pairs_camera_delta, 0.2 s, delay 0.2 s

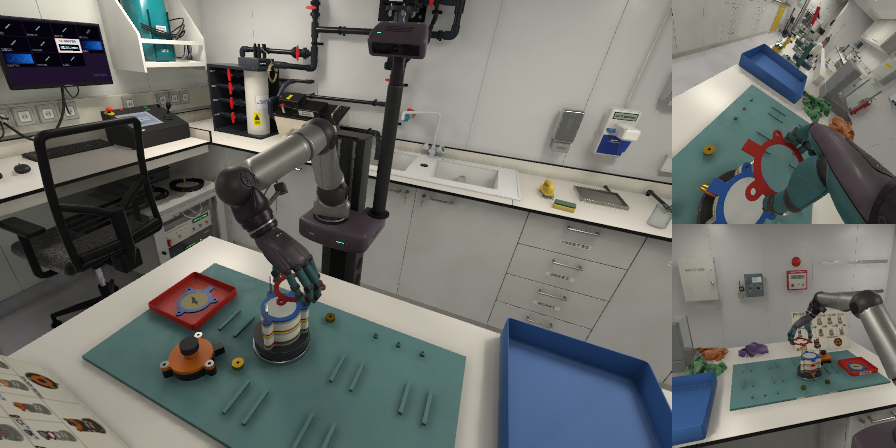R -87 129 690, -4 85 52, 89 27 -38, 83, tips 15 1 125, 21 99 126, 4 99 125, -13 95 121, -28 95 107. Base. Camera 661, 6 -88 -47

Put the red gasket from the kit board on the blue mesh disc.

position x=-43 y=-6 z=+18 rotation rx=+0.7 ry=-0.9 rz=-0.8 grip=-15 thumb thumb_x=+1 thumb_y=+26 thumb_z=+0 index index_x=-2 index_y=-18 index_z=+2 middle middle_x=+1 middle_y=-9 middle_z=+0 ring ring_x=+0 ring_y=+1 ring_z=+0 little little_x=+0 little_y=+1 little_z=-1 | base forward=+0 left=+0 turn_left=+0.0
